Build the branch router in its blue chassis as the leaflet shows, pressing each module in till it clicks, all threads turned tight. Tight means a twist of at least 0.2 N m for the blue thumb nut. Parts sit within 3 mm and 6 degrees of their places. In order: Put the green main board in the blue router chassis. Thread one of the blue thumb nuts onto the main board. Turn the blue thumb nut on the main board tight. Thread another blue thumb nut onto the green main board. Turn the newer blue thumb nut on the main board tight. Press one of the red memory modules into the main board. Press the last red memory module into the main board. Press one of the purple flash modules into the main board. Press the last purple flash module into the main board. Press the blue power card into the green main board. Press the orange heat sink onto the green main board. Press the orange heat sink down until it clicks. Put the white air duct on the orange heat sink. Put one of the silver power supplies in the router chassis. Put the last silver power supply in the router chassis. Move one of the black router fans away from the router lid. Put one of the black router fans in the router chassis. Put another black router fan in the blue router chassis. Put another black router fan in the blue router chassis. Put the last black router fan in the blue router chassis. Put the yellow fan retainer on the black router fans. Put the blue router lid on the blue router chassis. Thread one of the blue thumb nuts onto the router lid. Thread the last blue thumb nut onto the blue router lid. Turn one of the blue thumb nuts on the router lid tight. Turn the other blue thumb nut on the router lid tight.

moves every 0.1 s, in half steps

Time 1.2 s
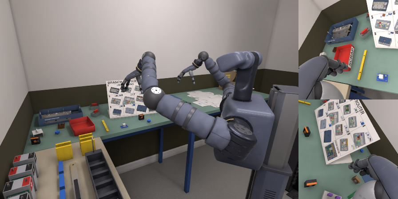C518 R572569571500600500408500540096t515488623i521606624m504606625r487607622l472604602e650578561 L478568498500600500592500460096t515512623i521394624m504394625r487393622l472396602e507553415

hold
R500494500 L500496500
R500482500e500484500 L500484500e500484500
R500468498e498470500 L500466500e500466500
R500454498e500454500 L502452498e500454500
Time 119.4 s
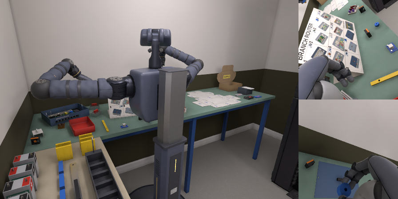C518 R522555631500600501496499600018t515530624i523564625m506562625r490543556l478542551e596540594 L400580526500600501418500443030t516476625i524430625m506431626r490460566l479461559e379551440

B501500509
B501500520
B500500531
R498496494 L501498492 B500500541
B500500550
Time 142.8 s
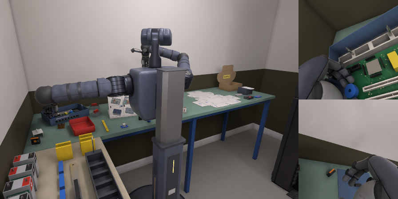C518 R489555625499600500501500600029t515525624i524569625m507569625r490540566l479539560e568528599 L330627533500600500588500452027t515475624i523432625m506432625r490459563l478461558e378560447

Lr500500502l501500501
L500500500
L500500500500502500500t500496500i500503500m500505500r500501502
L500500502500508500500
L500500500500516500500i500503500
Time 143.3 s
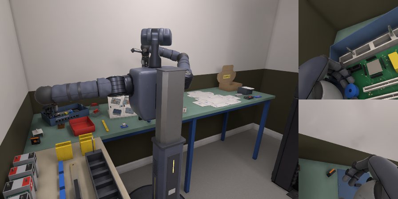C518 R489555625499600500501500600029t515525624i524569625m507569625r490540566l479539560e568528599 L330627533500600500587500451022t515472624i523434625m506435625r490460566l479461559e378560446

L500500498500530500500t500499500i500503500m500499500
L500500498500544498500t500502500i500503500
L502500500500554498500i500501500
L500500500500562500500t501490498i499504499m500506498r500499498l500499499
L500500498500566500500t502478494i499508497m500511496r500500497l500500498
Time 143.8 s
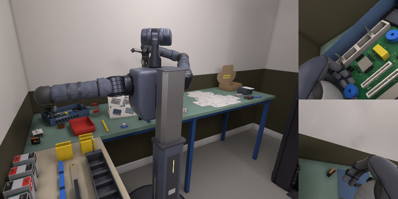C518 R489555625499600500501500600029t515525624i524569625m507569625r490540566l479539560e568528599 L330627533500600499560499420022t515472624i523436625m506435625r490460566l479461559e379559444

L498500498500566500500t503472490i498512496m500514495r500500497l501500497
L500500500502568500500t501474490i498513495r500500497l501500497
L500500502502570500500i498514496r500500497
L502498502500574500500t500476491r500500497l500500498
L502498502500584500500t500478492i499512496m499511495r500500497l500500498
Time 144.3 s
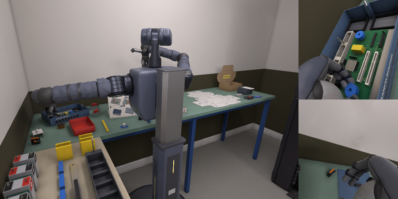C518 R489555625499600500501500600029t515525624i524569625m507569625r490540566l479539560e568528599 L330627533500600499501499400018t516469624i523436625m507437625r490460561l479461555e377563450

L502498502502586500500t500483495i499510497m499509497l500499498
L502498502502556500500t500481493m499510496r500499497l500499498
Lt500478492i498512496m500510496l500499498
Lt501474490i498513496m500511495r500499498
Lt501473490l500499499
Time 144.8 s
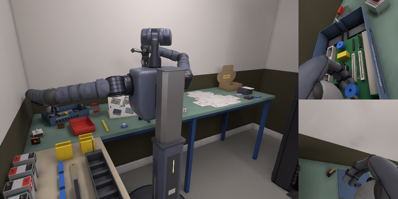C518 R489555625499600500501500600029t515525624i524569625m507569625r490540566l479539560e568528599 L330627533500600500461501408018t516470624i523437625m506438625r490459558l479460552e376567462

Lt500482494i499509497m500508497
L502498500500494500500t500494498i500503499m500503499
L502500500500486500500t500501500i500499500m500499500r500500501l500501501
L502500500500472500500t500502500i500497500m500498500
L502500500500456500500t500502500i500496500m500497500
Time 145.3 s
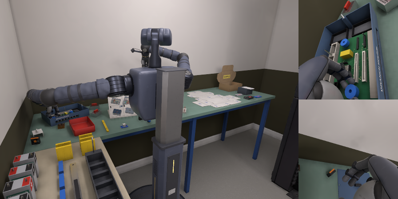C518 R489555625499600500501500600029t515525624i524569625m507569625r490540566l479539560e568528599 L330627533500600500476500403023t515474624i523435625m506436625r490459558l478460552e376566458

L500500498500440500500t500501500i500497500m500497500
L500500498498430500500t501501500
L500500500498426500500t500501500m500498500r500501502l501500502
L500500500500428500500m500498500
L500498500502430500500l501501503
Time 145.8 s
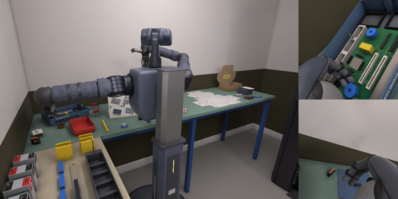C518 R489555625499600500501500600029t515525624i524569625m507569625r490540566l479539560e568528599 L330627533500600499538499408027t516475624i523433625m506432625r491460560l479460554e378561445

L502498500502432500500i500499500r500500502l500501504
L502500500500432500500
L500500502500430500500r500500502l500500503
L498500502500428500500r500500502
L498498502500444502500l500500502
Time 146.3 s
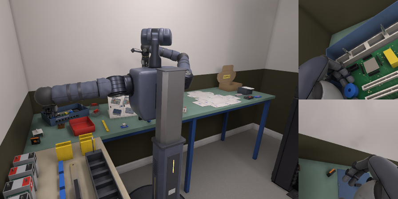C518 R489555625499600500501500600029t515525624i524569625m507569625r490540566l479539560e568528599 L330627533501600500585500447028t516475624i523432625m506432625r491460563l479461558e378561445

L498498500r500500502
L500500500500494500500r500500502
hold
Lm500501500r500500502
L500500500500504500500t499495500i500504500m500505500
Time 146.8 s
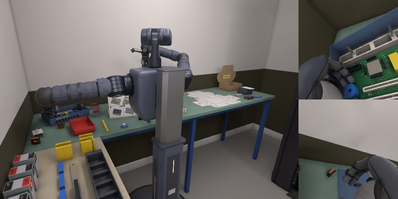C518 R489555625499600500501500600029t515525624i524569625m507569625r490540566l479539560e568528599 L330627533500600500588500453028t516475624i523432625m506432625r491460566l478461560e378561446

L500500500500510500500
L498500498500522500500i500504500m500505500
L500500498500538500500t500501500i500504500m501500500
L500500498500550500500t500494499i500502500m500503499
L502500500500560500500t501483495i499507498m500508497r500500498l501499498
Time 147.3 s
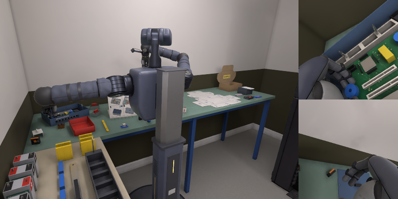C518 R489555625499600500501500600029t515525624i524569625m507569625r490540566l479539560e568528599 L330627533500600500569500428020t515471624i524436626m506435626r491460566l478461560e379560444

L502500500500564500500t502474491i498512496m499513495r500500497
L500500500500566500500t502477492r500500497l501499497
L500500500500568500500t501483494i499509497m500510496r500500497
L500498500500568500500r500500497l500500498
L500498502500570500500t500483494r499500497l500500498e492512538
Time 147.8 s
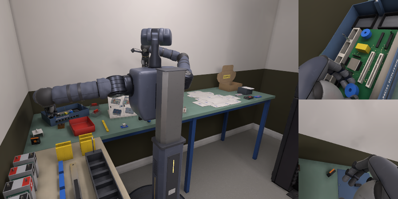C518 R489555625499600500501500600029t515525624i524569625m507569625r490540566l479539560e568528599 L330627533500600499515499401018t516469624i524437625m506436625r491460561l479460556e378562446

L502498502500580500500r499500497l500500498
L502498502500592500500i498508497r500500497l500500498
L502498500502574500500r500499497l500499498
L502498500502536500500l500499498
Lt500479493m499510496l500499498
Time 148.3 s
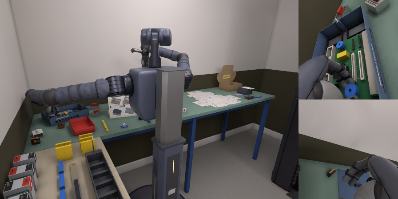C518 R489555625499600500501500600029t515525624i524569625m507569625r490540566l479539560e568528599 L330627533500600500461500408018t516470624i523437625m506437625r490460557l478459553e376567461

Lt500480493m499509496r500499499l500499498
Lt500483494i499507498m500508496
L502498500498496500500t500492498i500503499m500504498l501500500
L502498500500488500500t500501500i500500499m501500500r500501501l500501501
L502498500500476500500t500502500i500498500m500499500
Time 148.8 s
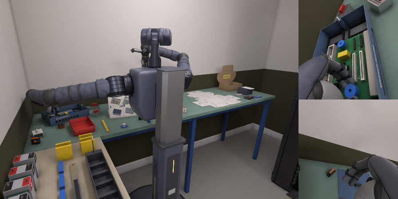C518 R489555625499600500501500600029t515525624i524569625m507569625r490540566l479539560e568528599 L330627533500600500466500406021t515472624i524436624m506436625r490460557l478459552e376567460

L502498500500464500500t500502500i500497500m500497500
L500498498500448500500t501502500
L500500498500432500500t501501500m500498500
L500500498500424500500
L502500500500426500500t500501500i500499500m500498500r500500502l501501502
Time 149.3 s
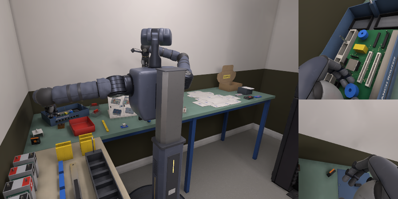C518 R489555625499600500501500600029t515525624i524569625m507569625r490540566l479539560e568528599 L330627533500600499522499402025t516474624i524434625m506433625r490460558l478459552e378562448

L502500500500432500500t499501500r500499505l501502503
L500500502500434500500i500498501l501501505
L500500500500432500500r500501503
L500498500500430500500r500500502l500500503
L500498500500428500500r500500502
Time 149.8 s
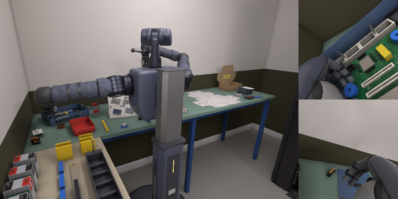C518 R489555625499600500501500600029t515525624i524569625m507569625r490540566l479539560e568528599 L330627533501600499575499433028t515475624i524431626m506431625r491460563l479461558e379560444

L498498502502434502500r500500502l500500502
L498500502500462502500r500500502
L498500502500488500500
L498500500500498500500
hold
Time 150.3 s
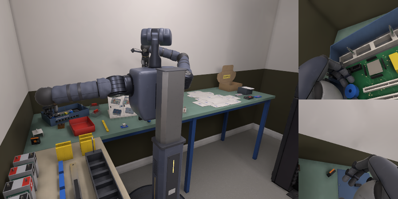C518 R489555625499600500501500600029t515525624i524569625m507569625r490540566l479539560e568528599 L330627533500600500588500453028t515475624i524431626m506431625r491460565l479461559e378562447

hold
L502498500500506500500t500496500i500506500m500504500
L500498500500516500500
L500500498500530500500i500506499m500504500
L500500498500542500500t500501500i500506500m500505500
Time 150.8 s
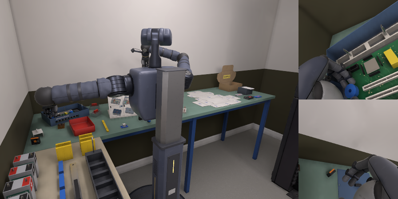C518 R489555625499600500501500600029t515525624i524569625m507569625r490540566l479539560e568528599 L330627533500600500580500440021t516472624i524436626m506435625r491460565l479461559e378561445

L500500498500554498500i500501500
L500502498500564498500t500495499i499503499m500501499
L502502498500568500500t501484496i498508497m500506497r499499498l500500498
L500502500500568500500t502475492i498514495m500511495r499500497l501500497
L500500502500568500500t502474490i498516494m499513494r500500497
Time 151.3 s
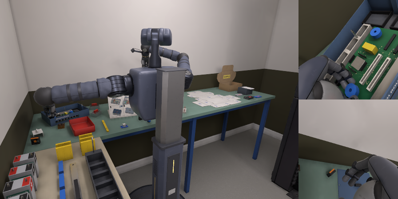C518 R489555625499600500501500600029t515525624i524569625m507569625r490540566l479539560e568528599 L330627533500600499533499406018t516470624i524436626m506437625r490460563l479461557e378561445

L502500500500570500500t502479493i498514496m499510496r500500497l501499497
L502500500500576500500t501482494i498512496m500507497r500500497
L502500500500586500500l500500498
L502500502500586500500r500499497l500500498e493524582
L502500500502554500500l500500498
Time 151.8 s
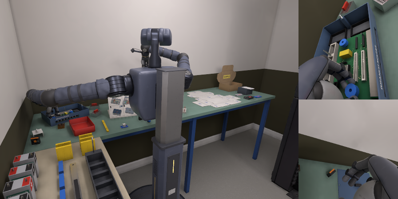C518 R489555625499600500501500600029t515525624i524569625m507569625r490540566l479539560e568528599 L330627533500600500464500407018t515470624i524437625m507438624r490460559l479460554e376567459

L502498500500520500500t502479493i498513496m499509497r500499498l500499498
Lt503476491m499510496r500499498l500499498
Lt503473490i498515495m499511495
L502500500500498500500t502481494i499511497m500508497
L502500500500492500500t501495499i500503499m500502499r500500501l500500501
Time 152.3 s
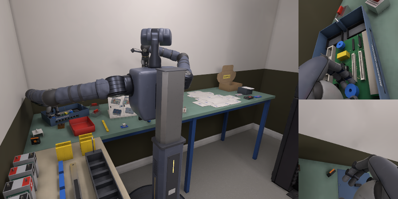C518 R489555625499600500501500600029t515525624i524569625m507569625r490540566l479539560e568528599 L330627533501600500462500408018t515470624i524437626m506438625r490458556l478459552e376568462

L502498500500484500500t500501500i500499500m500499500
L502500500500470502500t500502500i499497500m500497500
L502500500500456502500t501503500i499496500m500496500
L502500498500440500500
L500500498500428500500
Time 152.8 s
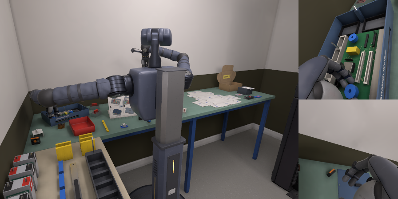C518 R489555625499600500501500600029t515525624i524569625m507569625r490540566l479539560e568528599 L330627533500600500500500400026t515474624i523433626m506433625r490459558l478459553e377565452

L500500498500424500500i500498500m500499500r500500502l500500502
L500498500500428500500m500499500r500500504
L500498502500432500500r500501503l501502503
L502500502500432500500m500499500l501502503
L500500500500430500500r500500502l500500503
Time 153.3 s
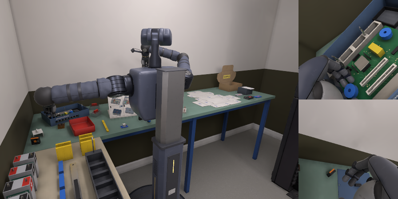C518 R489555625499600500501500600029t515525624i524569625m507569625r490540566l479539560e568528599 L330627533500600499561499420028t515475624i523431626m506432625r490459561l479461556e379561444

L500498500502428500500r500500502l500500503
L500498502502428500500
L498498500500448502500r500500502
Lr500500502l501500501
L498500500500494500500
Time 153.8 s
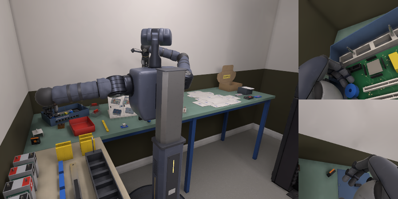C518 R489555625499600500501500600029t515525624i524569625m507569625r490540566l479539560e568528599 L330627533500600500588500453028t515475624i523431626m506432625r490459564l479461559e378562446

Lr500500502
L500500500
Lt500499500i501502499m500501500
L500500500500506500500t500496500i501506499m500504500
L500500500500512500500i500505500
L500500498500524500500t500496500m500504500
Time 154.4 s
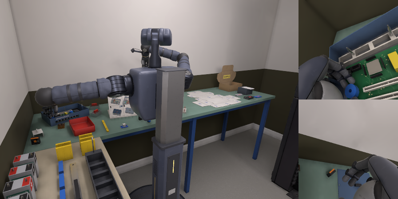C518 R489555625499600500501500600029t515525624i524569625m507569625r490540566l479539560e568528599 L330627533500600500586500450022t515473624i524435625m506435625r490459566l479461559e378562446

L500500498500538500500t500501500i500499500m501504500
L502500498500552500500t500498500i500502500m501500500
L502500500500560498500t501488497i499507498m500504498r500500498l500500499
L502500500500564498500t502478493i498512497m499509496r500500497l500500497
L502500502500568500500t502474490i498515495m499513494r499500497
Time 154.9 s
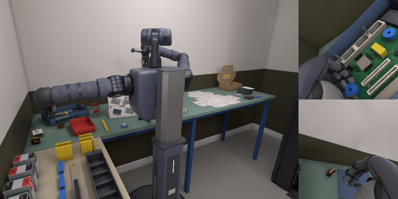C518 R489555625499600500501500600029t515525624i524569625m507569625r490540566l479539560e568528599 L330627532500600500554500416018t516469624i524435626m506435625r491460564l479460558e379561443

L500500502500568500500t502478492r499500497e495506518
L502500502500568500500m500511496l501500498
L502500502500572500500t502477492m500512496r500500497l501499498
L502500502500582500500t502475490i497514495m500512495l501499498
L502500502500592500500t503474490r500499497l500500498e491526582
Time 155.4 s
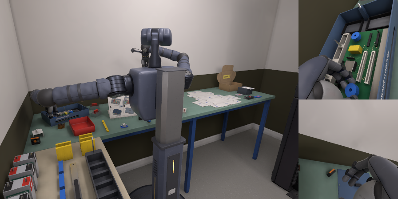C518 R489555625499600500501500600029t515525624i524569625m507569625r490540566l479539560e568528599 L330627533500600499491499400017t515469624i524437625m505437625r490460560l479460555e377565452

L504498502502570500500l500500498
L504498502500532500500r500499498l500500498
hold
hold
L504498500500494500500t503476491i498513496m500511496r500499499l500499499
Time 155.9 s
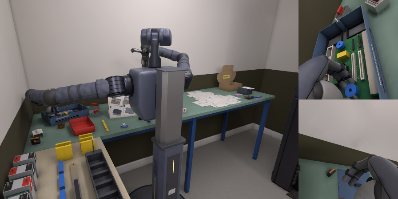C518 R489555625499600500501500600029t515525624i524569625m507569625r490540566l479539560e568528599 L330627533500600500461500408017t515469624i524437625m505437625r490459557l479460552e376567462

L504500500500484500500t501489497i499506499m500505498
L502500500500470500500t501500500i500499500m500499500r500500501l500500501
L502500500500456502500t501502500i500498500m500498500r500501501l500501501
L502500500498440502500t501502500i500496500m500497500
L500500500498428500500t501503500i500496500m500496500
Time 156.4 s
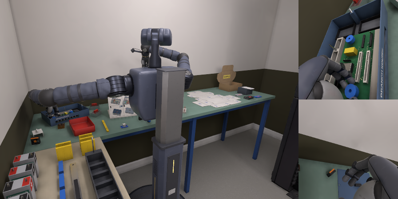C518 R489555625499600500501500600029t515525624i524569625m507569625r490540566l479539560e568528599 L330627533500600499492499400022t514472624i524434625m505435625r490459558l478460553e377565452

L500500498500424500500m500498500
L502500500502428500500i500499500
L502498500502432500500r500500502l501500502
L500498502500434500500m501499500r500500504l501501504
L500500500500432500500
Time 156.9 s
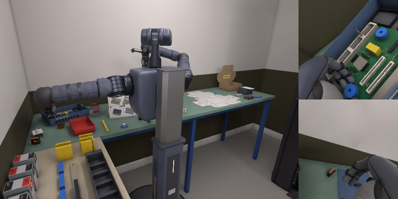C518 R490555625499600500501500600029t515525624i524569625m507569625r490540566l479539560e568528599 L330627533500600499554499416027t515474624i524432625m505433625r490459560l479460554e379560444

L500500500500428500500l500500503
L498500500500426500500r500500502l500500502
L498498502500446502500
L498498500500474502500r500500502l500500502
L500500500r500500502
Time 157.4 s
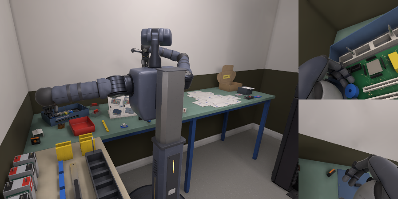C518 R489555625499600500501500600029t515525624i524569625m507569625r490540566l479539560e568528599 L330627533500600500588500453027t515474624i524432625m506432625r490459563l478461558e378562446

hold
Lt500499500i500501500r500500502
L500500500500504500500t500495500i500505500m500504500
L500500500500510500500
L500500498500524500500t500496500i500505500m500504500
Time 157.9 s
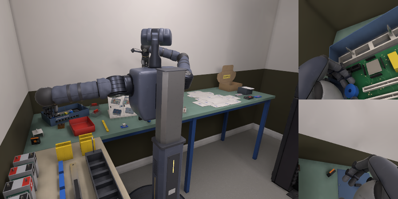C518 R489555625499600500501500600029t515525624i524569625m507569625r490540566l479539560e568528599 L330627533500600500587500450022t515472624i524436625m506435625r490459566l478461559e378562446

L500500498500538500500t500501500i500505500m500505500
L500500498500550500500t500494498i499504499m500503499
L500500500500560498500t501483495i499508497m500507497r500500498l501500498
L500500498500564498500t502472490i498513495m499511495r500500497
L500500500500566500500t502472490i498514495m499512495r500500497l501500497
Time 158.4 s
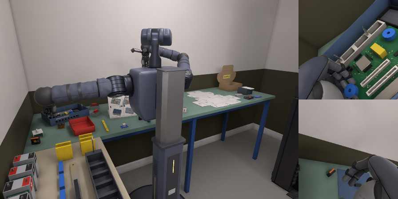C518 R489555625499600500501500600029t515525624i524569625m507569625r490540566l479539560e568528599 L330627533500600499555499416018t516470624i524437625m506436625r491460564l479461558e379561444

L500500500500568500500i497514495m499513494r500500497e495502516
L498500500502568500500r500500497l500500498
L498498500502570500500r499500497l500500498
L498498502500580500500r499500497l500499498
L498498502500590500500
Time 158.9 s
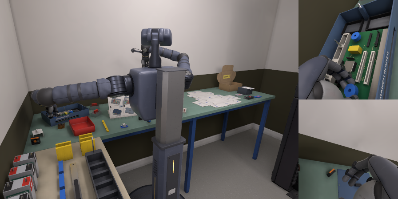C518 R490555625499600500501500600029t515525624i524569625m507569625r490540566l479539560e568528599 L330627533500600499492499400017t516469624i523437625m505437625r490460560l479460554e377564452

L500498502502572498500t500473489r500499497l500499498
L500498502500534498500
L500498502500510500500
Li499515495r500499499l500499498
hold
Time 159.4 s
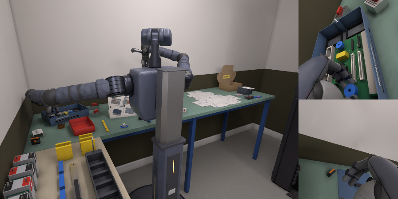C518 R489555625499600500501500600029t515525624i524569625m507569625r490540566l479539560e568528599 L330627533500600500461500408017t516469624i523437625m505437625r490459557l478459552e376567462

Lt500475490i498514495m500512495
L500498502500496500500t500488496i498506498m500506498l500500501
L502498502500488500500t501500500i499499500m499500500r500501500
L500498502500476500500t500501500i499498500m500498500l500501501
L500500502500462500500t501502500i500496500m500497500
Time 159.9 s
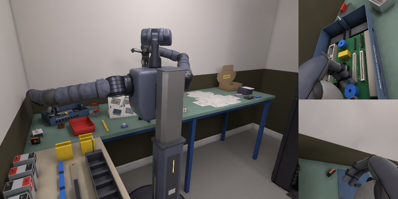C518 R489555625499600500501500600029t515525624i524569625m507569625r490540566l479539560e568528599 L330627533500600500469500405021t515472624i524436625m505436625r490459557l478459552e376567459

L500500500500448500500t500502500i500496500m500496500
L502500498500434500500m500498500
L502500498498426500500i500498500
L502500500500426500500t500502500r500500503l501501502
L500498502502430500500t500501500i500499500m501499500r500501504l501502503
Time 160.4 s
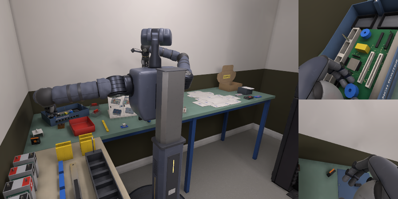C518 R490555625499600500501500600029t515525624i524569625m507569625r490540566l479539560e568528599 L330627533500600499527499404026t515474624i524432625m505433625r490459557l478459552e378562446

L500500500500432500500r500499505l501501505
L502500500500432500500r500500505
L500500500500430500500r500500504l500500503
L500500500500428500500r500501503
L498498502500436500500r500500502l500500502
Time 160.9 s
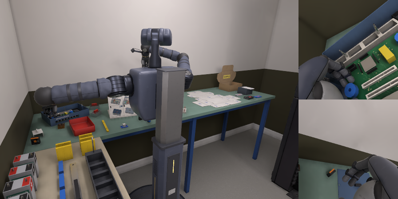C518 R489555625499600500501500600029t515525624i524569625m507569625r490540566l479539560e568528599 L330627533501600500579499439028t515475624i524432625m506432625r490460564l478461558e378561445

L498498502500462502500r500500502
hold
L500500498500498500500
hold
L500500498500502500500t500495500i500505500m500504500
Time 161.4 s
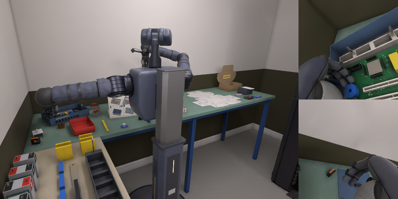C518 R489555625499600500501500600029t515525624i524569625m507569625r490540566l479539560e568528599 L330627533500600500588500453028t515475624i524432625m506432625r490460566l478461559e378562446

L500500500500508500500
L500500500500518500500t500495500i500505500m500504500
L500500500500532500500t499500500m500504500
L500500500500544500500i500501500m500505500
L500502500500556498500t500492498i499505499m500502499r500500499
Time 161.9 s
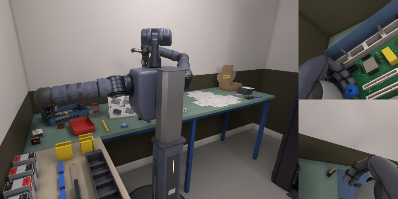C518 R489555625499600500501500600029t515525624i524569625m507569625r490540566l479539560e568528599 L330627533500600499576500435021t515472625i524435626m506437625r490460566l478461559e378561444

L502502500500562498500t502481494i499510497m500506497r500500497l501500498
L502500500500566500500t503472490i498515495m500511495r500500497
L500500500500568500500t503475491m500512495r500500497l501499497
L502500502500568500500t502483494i498512496m500508496r500500497
L502500500500568500500t502481493m500509496r500500497l500500498
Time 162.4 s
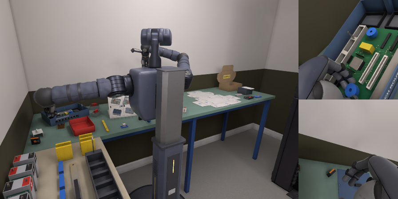C518 R489555625499600500501500600029t515525624i524569625m507569625r490540566l479539560e568528599 L330627533500600499526499403017t515469624i524436626m506437625r491460562l479460556e378562446

L502498502500576500500t502479493i498513496r500500497l500500498
L502498502500588500500l500500498e489524571
L502498502502584500500t503477492m499510496r500499498l500499498
L504498500502552500500t504474490i497515495m499512495r499499498l500499498
L504498500500518500500m499511495l500499498
